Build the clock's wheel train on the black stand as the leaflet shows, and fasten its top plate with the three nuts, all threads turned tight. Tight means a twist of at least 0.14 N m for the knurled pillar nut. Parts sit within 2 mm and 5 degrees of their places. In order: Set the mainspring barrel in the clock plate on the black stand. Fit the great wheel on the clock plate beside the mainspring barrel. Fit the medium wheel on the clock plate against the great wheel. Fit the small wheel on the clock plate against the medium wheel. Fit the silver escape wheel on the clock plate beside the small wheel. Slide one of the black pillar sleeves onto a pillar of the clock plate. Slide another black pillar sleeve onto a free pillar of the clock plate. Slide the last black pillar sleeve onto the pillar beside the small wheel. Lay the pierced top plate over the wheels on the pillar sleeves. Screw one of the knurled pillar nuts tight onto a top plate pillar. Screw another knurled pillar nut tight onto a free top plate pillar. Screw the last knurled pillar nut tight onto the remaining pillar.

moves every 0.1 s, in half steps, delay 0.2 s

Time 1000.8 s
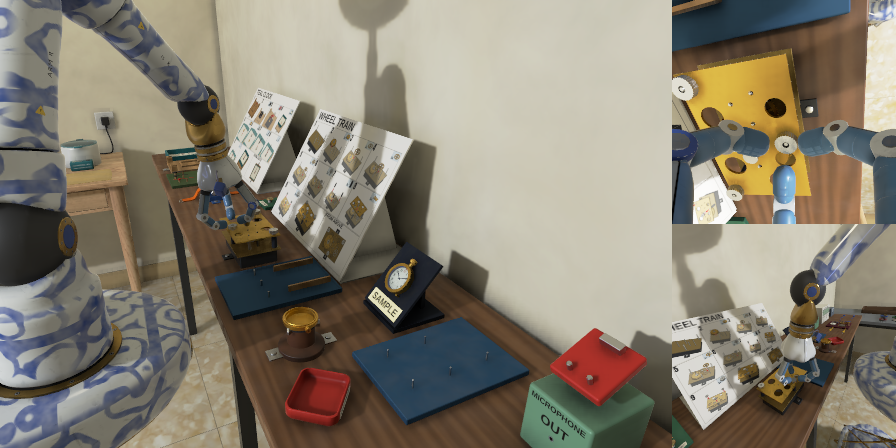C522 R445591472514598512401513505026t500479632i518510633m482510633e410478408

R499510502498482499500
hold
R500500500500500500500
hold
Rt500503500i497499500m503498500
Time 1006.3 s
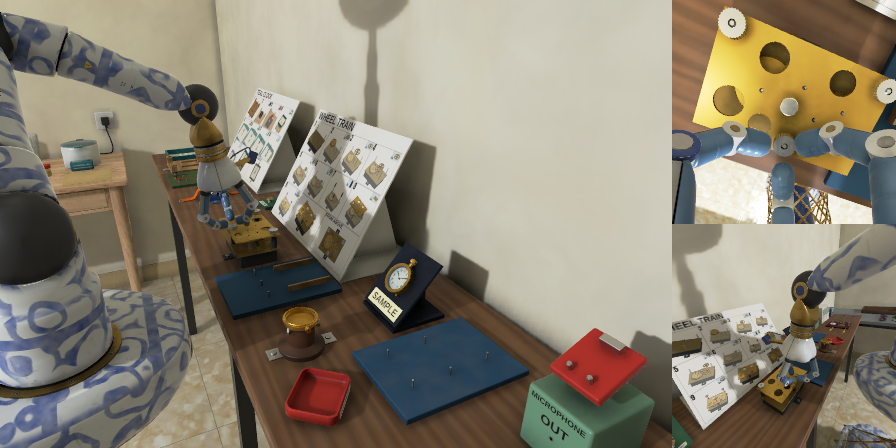C522 R445591472513598512558502419025t500479633i518510632m483509632e374497425

R498498499486392486500m499501500e533466478
R501500498487394487500
R501500498486394489500
R501498498485394487500e538474479
R500498500486392486500
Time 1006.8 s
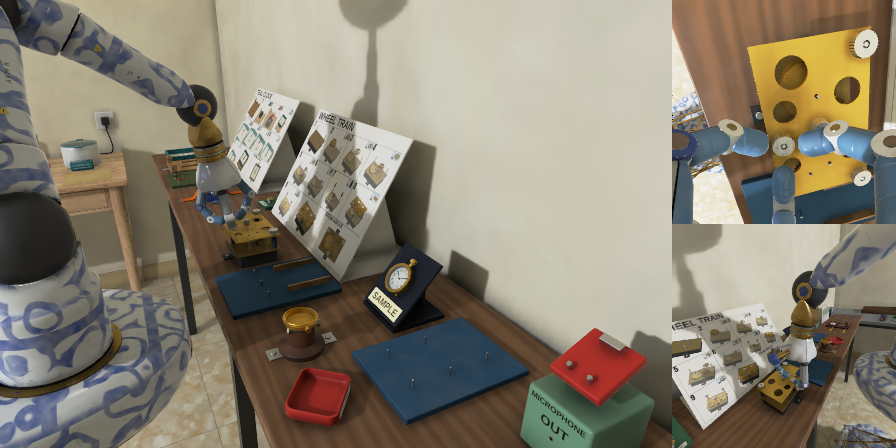C522 R445591472514598512599486497026t500478632i518510632m482510632e384487418

R499500502486394486500
R502500501485394487500
R500498500485394487500e533484485
R500498500486394486500
R501500498486394486500
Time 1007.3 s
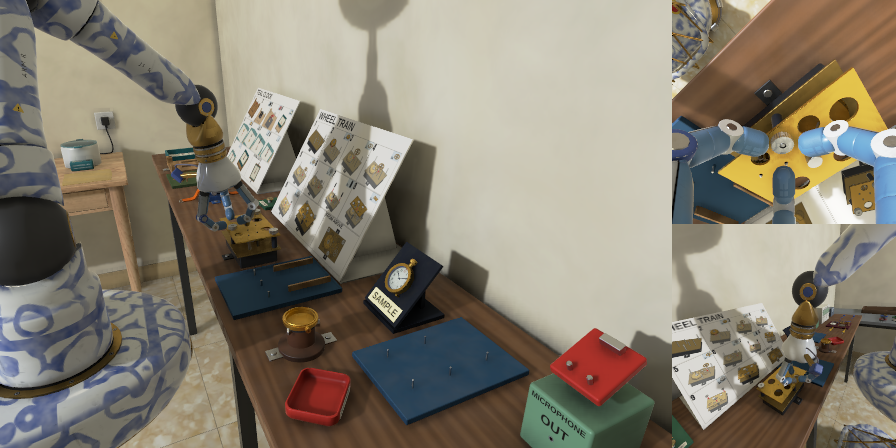C522 R445591472514598513542482589026t500479632i518510632m482510632e394481413

R501500498485394487500
R500500500483394486500e523492491
R500500500484394484500
R500500500485400487500
R501508498489428491500
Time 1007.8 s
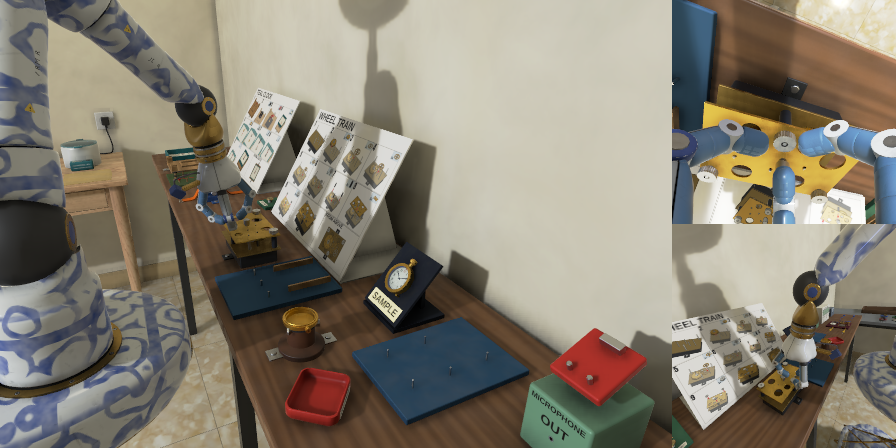C522 R445591472515598513454495588026t500479632i518510632m482510632e402478410

R500516500494460495500
R498512499497482497500
hold
hold
hold
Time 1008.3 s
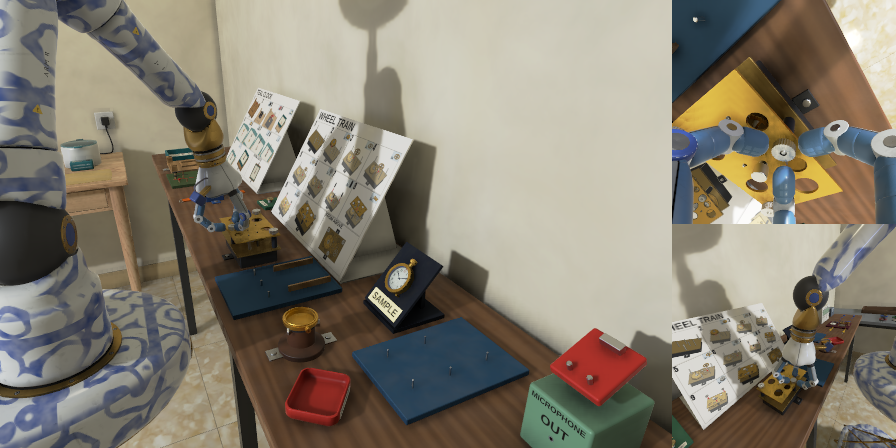C522 R445593472515598513424503565026t500479632i518510632m482510632e405479410

Rt500503500i498499500m502499500
Rt500505500i496498500m504498500
Rt500505500
Rt500504500i496498500m504498500
Rt500504500i496498500m504498500
Rt500504500i496498500m504498500
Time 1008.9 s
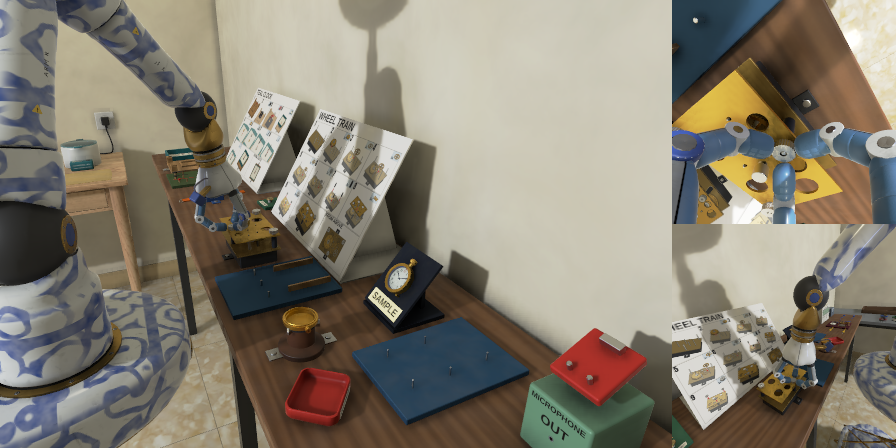C522 R445593472515598513424503565017t500484632i515508632m485509633e405479410

Rt500504500i496498500m502499500
Rt500500499i498499499m502498499
Rt500502497i496497496m505497496
hold
R502500501502508501500
R502500501508548506500e484504507
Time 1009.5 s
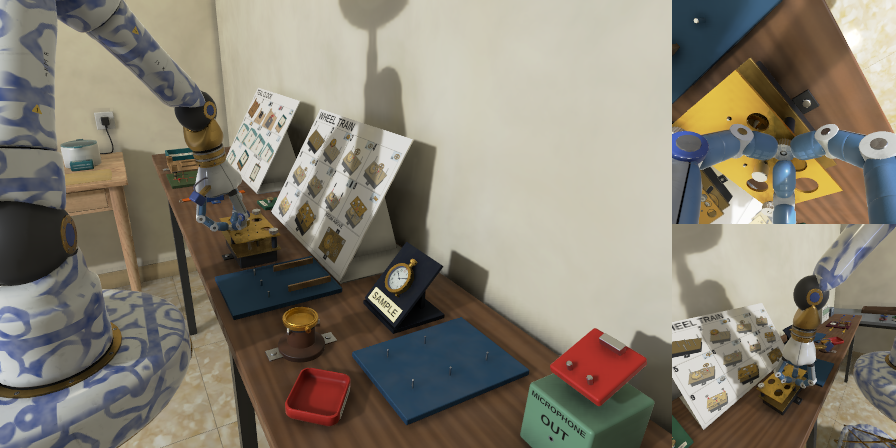C522 R445593472515598513424503565013t500485632i513507632m487507633e405478410

R500500500514590511500i495498497m505497497
R500502500517608514500i493498496m505496496
R500502500517612514500t500504499m505495496
R500502500516612516500t500504499i492497495m506494495e465514515
R500502500516612516500
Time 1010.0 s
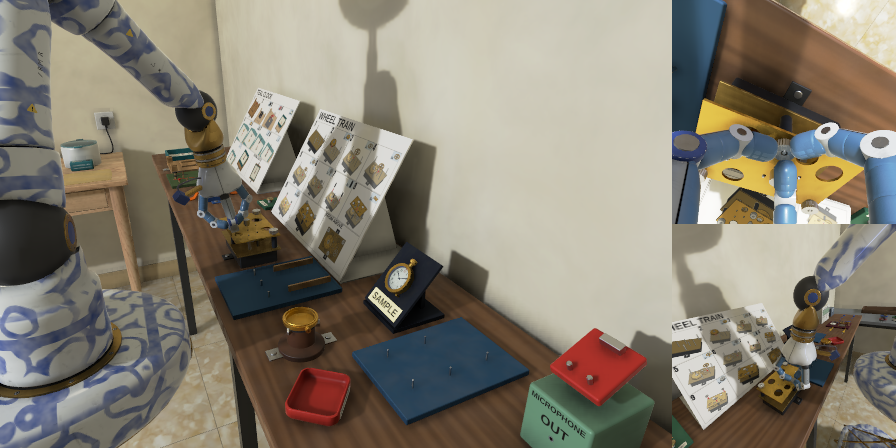C522 R445593472515598513492488599013t500486631i513507632m488508632e400480412

R499502502517612514500
R500502500517612514500e462516518
R500502500517612514500
R500502500517612514500
R500502500517612514500e457528521
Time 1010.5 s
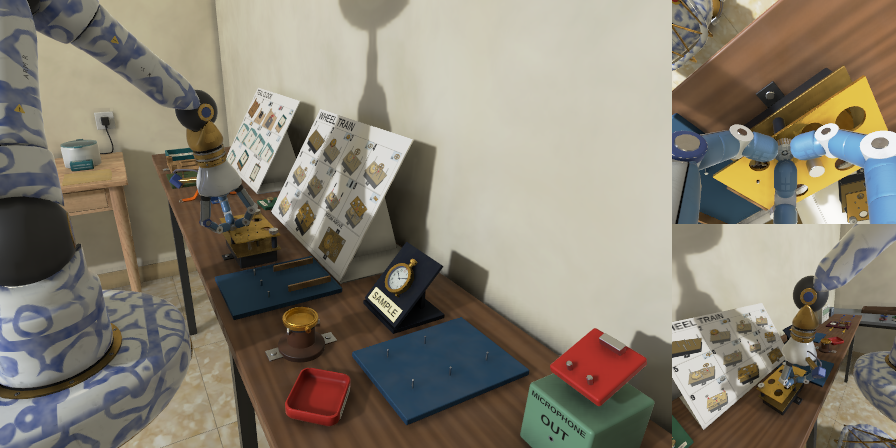C522 R445593472515598513577481561013t500486631i513507633m488508632e389484417

R500502500517612514500
R500504500517612514500
R500504500517612514500e457538524
R499504502517612514500
R499504502517612514500i491498494m505494497
